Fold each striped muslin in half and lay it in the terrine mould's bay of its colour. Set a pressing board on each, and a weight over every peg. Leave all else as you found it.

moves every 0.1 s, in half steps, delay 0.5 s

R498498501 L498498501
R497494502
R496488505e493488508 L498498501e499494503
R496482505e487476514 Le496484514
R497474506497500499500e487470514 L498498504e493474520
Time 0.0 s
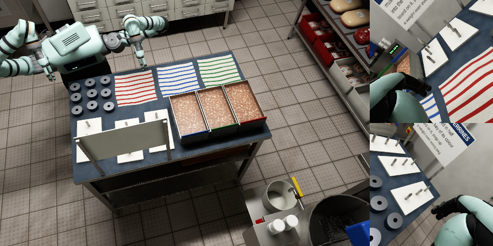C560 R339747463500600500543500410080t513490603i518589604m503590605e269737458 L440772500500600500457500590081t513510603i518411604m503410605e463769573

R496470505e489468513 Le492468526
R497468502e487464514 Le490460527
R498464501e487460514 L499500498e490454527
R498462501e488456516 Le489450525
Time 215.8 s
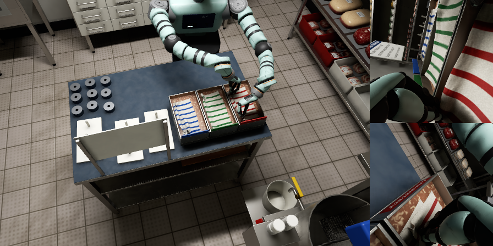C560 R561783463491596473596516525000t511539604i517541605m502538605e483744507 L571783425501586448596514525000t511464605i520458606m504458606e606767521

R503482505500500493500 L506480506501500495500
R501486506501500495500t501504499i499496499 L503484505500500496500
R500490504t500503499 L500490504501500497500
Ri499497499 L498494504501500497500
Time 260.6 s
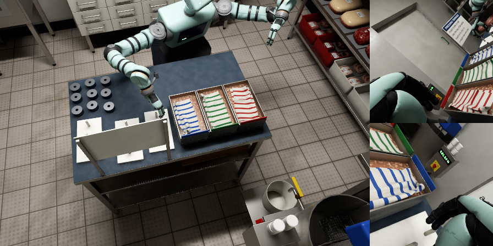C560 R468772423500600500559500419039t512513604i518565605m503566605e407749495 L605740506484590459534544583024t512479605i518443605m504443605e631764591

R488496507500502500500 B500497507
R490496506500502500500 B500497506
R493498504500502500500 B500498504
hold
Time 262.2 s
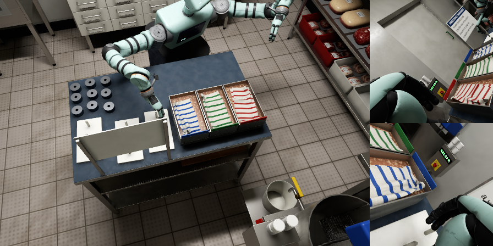C560 R467775422500600500559500419037t513514604i518564605m503564605e406748495 L608739512487590459529544585024t512479605i518443605m504443605e628764597

R499532498t500497501i500501501m500499501
R500528500t500503500i500498500m500499500
R498524501t500498501i500501501
R499518503
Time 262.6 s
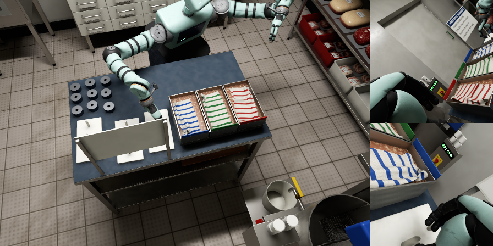C560 R466786416500600500559500419026t513521604i518560605m504561605e407750493 L608740512487590459529543585024t512479605i518443605m504443605e628764597

R500512504i500501500
R499506503
hold
R499498503
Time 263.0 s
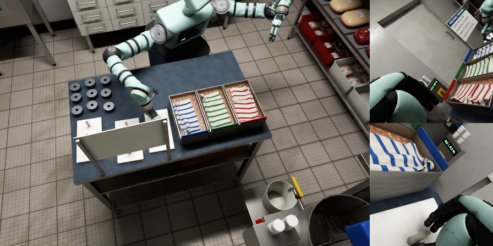C560 R465793415500600500559500419026t513521604i518559605m504560605e407751492 L608739512487590459529544585024t512479605i518443605m504443605e628764597

hold
hold
Rt500504500i500497500m500498501
Rt500506500i500495500m500496501
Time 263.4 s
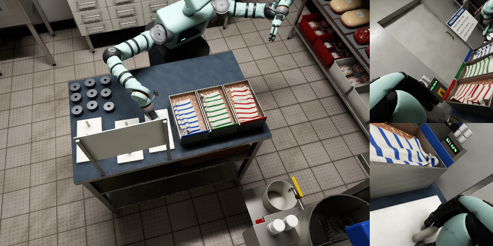C560 R465796415500600500559500419028t513519605i518560605m504560605e406752493 L608739512487590459529544585024t512479605i518443605m504443605e628764597

Rt500506500i500495500m500495500
Rt500505500i500495500m500494500
Rt500505500i500495500m500494500
Rt500505500i500495500m500495500
Rt500505500i500495500m500494500
Rt500506500i500499500m500494500
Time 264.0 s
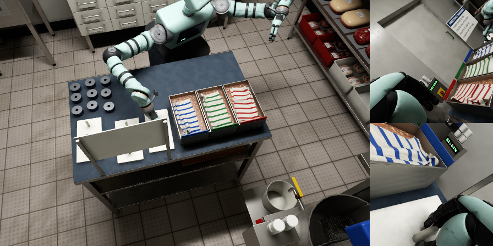C560 R465796415500600500559500419021t513523605i518556605m504557606e406752493 L608739512487590459529544585024t512479605i518443605m504443605e628764597

Rt500501500m500494500
Rm500494499
Rt501513495i499490497m500497498
Rt502522491i499484494m500496497
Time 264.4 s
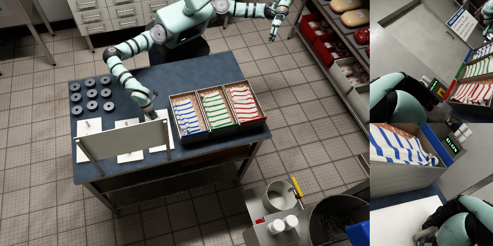C560 R465796415500600500559500419008t513530605i518551606m504550606e406752493 L608739512487590459529544585024t512479605i518443605m504443605e628764597

Rt502523490i499484494m500496497
hold
hold
Rt503524488i499482492
Rt503527487i499480491m501497498
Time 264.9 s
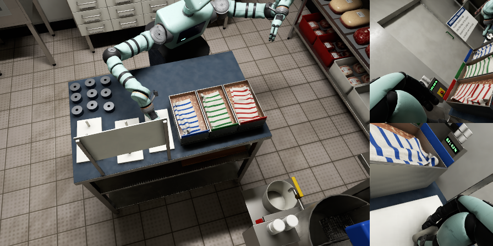C560 R465796415500600500559500419002t513532605i518550606m503544605e406752493 L608739512487590459529544585024t512479605i518443605m504443605e628764597

Rt504527486i498479490m501496498
Rt503520491i498483493m500499500
hold
Rt503521491
Rt503522490i500481492
hold
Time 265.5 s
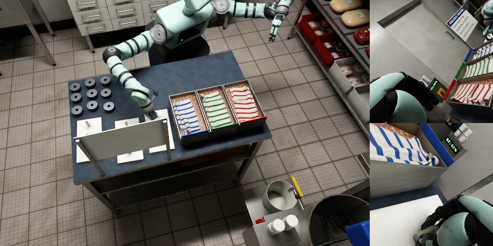C560 R465796415500600500559500419000t512533604i518550606m504542603e406752493 L608739512487590459529544585024t512479605i518443605m504443605e628764597

R499494503t503523490
R501490502t503523489i499480491m501498499
R501486502
R499482503t504525487i498479490m500497498
R500478504t504527486i496478490m500496498
R500470504t505527486i496480491m500493496
R500462504i498478490
R500456504t505526486
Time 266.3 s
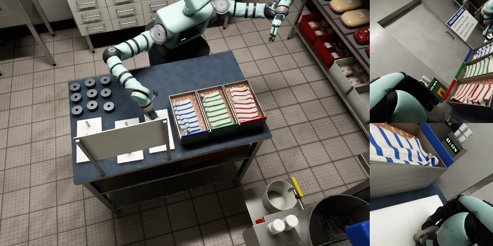C560 R466796415500600500559500419000t513534604i520550606m504543604e406752492 L607740512487590459529543585024t512479605i518443605m504443605e628764597

R501452502
R501450502i498486493
R500448504t505519489
R500448504
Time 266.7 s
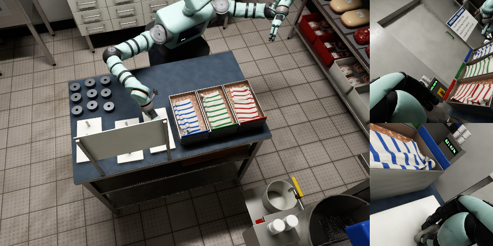C560 R465792415500600500559500419000t511535604i519551606m503543604e406751493 L607739512487590459529543585024t512479605i518443605m504443605e628764597

R500448504
R500454504m503491496
R499460503
R502470503
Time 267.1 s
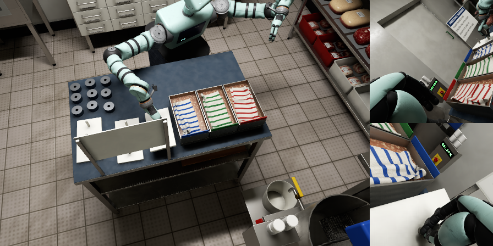C560 R465782415500600500559500419000t511543601i518543604m502543604e408750492 L607740512487590459529543585024t512479605i518443605m504443605e628764597

R502480503
hold
hold
hold
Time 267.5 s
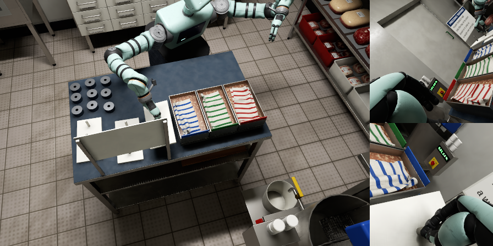C560 R465773415500600500559500419000t510543601i517541603m502545605e410750490 L607739512487590459529543585024t512479605i518443605m504443605e628764597

Rm501488494
R500492504
hold
hold
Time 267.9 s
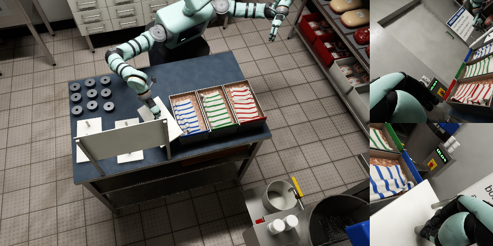C560 R466770415500600500559500419000t510543601i517539602m503547606e410750490 L607740512487590459529543585024t512479605i518443605m504443605e628764597

hold
R501494506498502501500
R504492507
R505492509498502501500
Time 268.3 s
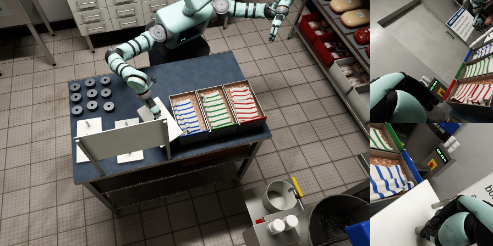C560 R466770415500600500559500419000t510544601i517539602m502547605e410750490 L607739512487590459529543585024t512479605i518443605m504443605e628764597

R506492510498504501500
R507492512498506501500
R509492516497506502500
R510492517497508502500
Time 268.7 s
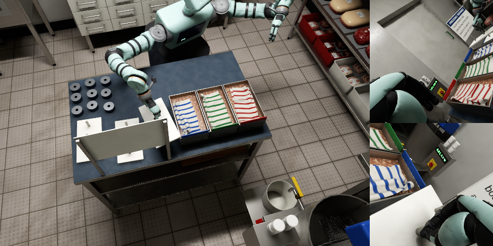C560 R466770415500600500558500419000t510544601i517539602m501546605e410750490 L607740512487590459529543585024t512479605i518443605m504443605e628764597

R510492517497508502500
R512492516498508504500
R513492518498508504500
R513492518497508502500
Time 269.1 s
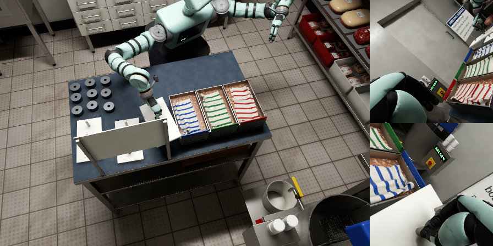C560 R467770417498600499555500417000t510544601i517539602m501546605e409749491 L607740512487590459529543585024t512479605i518443605m504443605e628764597

R513492518497508502500
R515492519498508504500
R519492517498508504500
R521492516497506502500
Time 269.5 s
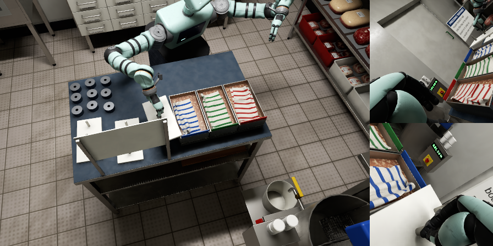C560 R469770420495600497550500413000t510544601i517539602m501546605e409749491 L607739512487590459529543585024t512479605i518443605m504443605e628764597

R523494517498506501500
R523494517498506501500
R526494517499504503500
R528494516499504503500
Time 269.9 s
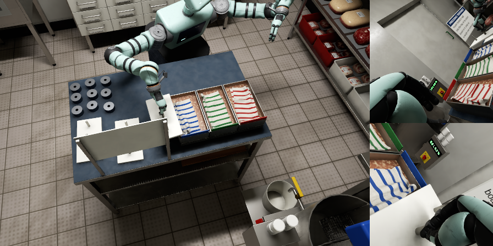C560 R473769423493600495544499410000t510544601i517539602m501546605e410749490 L607739512487590459529543585024t512479605i518443605m504443605e628764597

R527494515498504501500
R527494515498504501500e520500486
R527494515498504501500e523494487
R526494513e523500484
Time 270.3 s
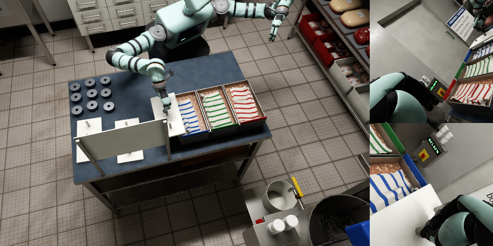C560 R477769426491599494540498409000t510544601i517539602m501546605e412749489 L608740512487590459529543585024t512479605i518443605m504443605e628764597

R527494510
R528496509
R528496509
R528494509
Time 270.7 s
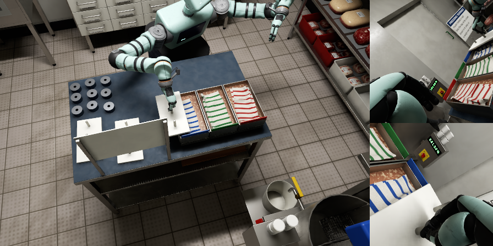C560 R484770429489599494537499407000t510544601i517539602m501546605e417748486 L608740512487590459529543585024t512479605i518443605m504443605e628764597

R528494512
R528494512
R527494510
R526494508
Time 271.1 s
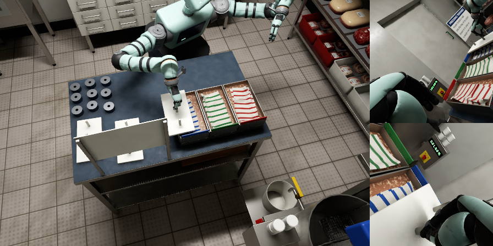C560 R490770430489599494537498407000t510544601i517539602m501546605e421749483 L608740512487590459529543585024t512479605i518443605m504443605e628764598

R523494508
R518494508
R516494507
R510494506
